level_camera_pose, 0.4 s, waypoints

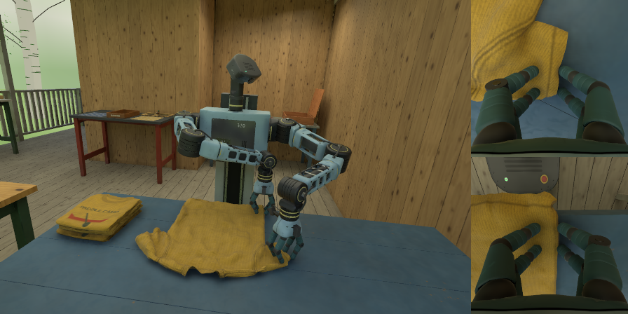R 141 517 962, 0 100 0, 99 0 -11, 22, tips 19 -20 131, 19 19 131, -19 19 131, -19 -20 131. L 183 517 676, 0 100 0, 88 0 47, 27, tips 19 20 131, 19 -22 131, -19 -22 131, -19 20 131. Base. Camera 533, 2 29 96, 100 -6 0
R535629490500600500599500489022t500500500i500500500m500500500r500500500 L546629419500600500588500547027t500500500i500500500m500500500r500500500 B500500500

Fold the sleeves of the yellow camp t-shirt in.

R534630491500600500599500489007t500509500i500492500m500492500r500508500 L545630418500600500588500547013t500492500i500506500m500505500r500491500
